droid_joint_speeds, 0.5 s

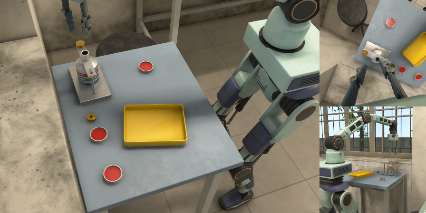R joints 13 53 -10 49 9 78 116, 661 -194 232, 1 0 -100, -69 73 -1, 48. Torso joints 405. Base. Camera 733 699 929, -24 -58 -78, -95 32 5

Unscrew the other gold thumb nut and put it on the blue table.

[0.07, 0.16, -0.10, 0.03, 0.11, -0.18, 1.01, 0.65, -0.001, 0.000, 0.000, 0.000]
